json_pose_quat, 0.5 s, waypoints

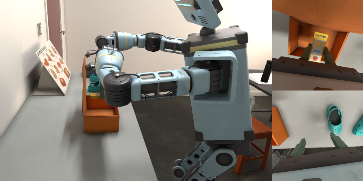R 633 -98 138, -6 -4 -100, 64 -77 -1, 84. L 506 174 145, 12 7 -99, 48 -88 0, 39. Base. Camera 75 1056 594, 26 -88 -39, -95 -31 8
{"right": {"position": [0.633, -0.098, 0.138], "rotation": [0.008, 0.940, 0.339, -0.034], "gripper": 0.084}, "left": {"position": [0.506, 0.174, 0.145], "rotation": [0.020, -0.967, -0.247, -0.068], "gripper": 0.039}, "base": [0.000, 0.000, 0.000]}

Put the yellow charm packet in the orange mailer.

{"right": {"rotation": [0.008, 0.942, 0.334, -0.034]}, "left": {"position": [0.506, 0.175, 0.087], "rotation": [0.019, -0.967, -0.246, -0.068], "gripper": 0.038}}
